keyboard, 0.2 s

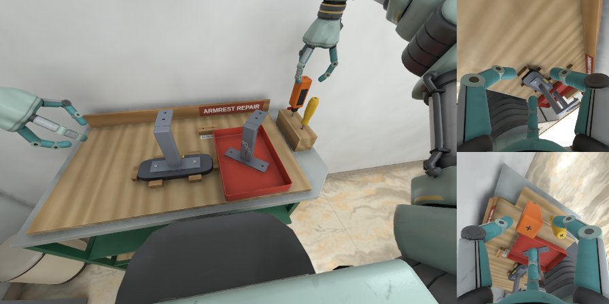R 264 226 548, 0 100 2, 18 2 -98, 75, tips 0 -46 147, 40 22 147, -39 22 146. L -405 289 320, 39 88 26, -4 -27 96, 62, tips 0 39 141, 33 -20 141, -34 -20 141. Base. Head -8 48. Camera 1316, 0 75 67, 100 0 0

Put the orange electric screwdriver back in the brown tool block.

R> d6 r16 s34 i3 l1
